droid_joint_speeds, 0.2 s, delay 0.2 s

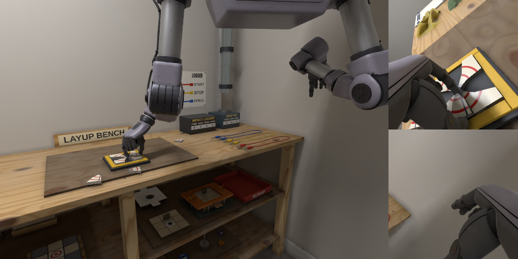R joints -24 12 139 -31 -81 52, 329 -401 293, 20 -20 -96, 64 -71 28, 96, tips 15 -12 123, 26 105 124, 5 106 125, -16 106 122, -40 102 103. L joints -12 6 91 -25 -100 122, 259 413 41, -1 0 -100, 52 -85 -1, 23, tips 15 -19 124, 23 -70 126, 5 -44 63, -12 -43 56, -28 -40 51. Torso joints 751. Base. Camera -583 233 338, 97 -8 -23, -9 -100 0

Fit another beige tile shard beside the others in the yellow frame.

[0.00, 0.00, 0.00, 0.00, 0.00, 0.00, 0.00, 0.000, 0.000, 0.000, 0.000, 0.000, 0.000, 0.000, 0.000, 0.000, 0.000, 0.000, 0.000, 0.000, 0.000, 0.000, 0.00, -0.01, 0.00, -0.01, 0.00, 0.00, 0.73, 0.000, 0.005, 0.001, 0.000, 0.000, 0.000, 0.000, 0.000, 0.000, 0.000, 0.000, 0.000, 0.000, 0.000, 0.000, 0.000, 0.000, 0.000, 0.00]
